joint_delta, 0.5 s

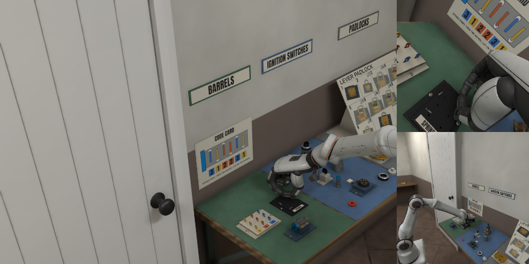R joints 4 17 106 50 33 -88, 706 71 12, 15 8 -99, 86 49 17, 0, tips 25 57 155, 27 75 157, 9 63 96, -14 58 86, -31 58 78. Torso joints 338. Base. Camera -526 939 1144, 79 -36 -49, -45 -89 -8

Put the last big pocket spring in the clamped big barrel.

R502485486452521541501t501502499i501497499m500500500r500500500l500500500 B500500500
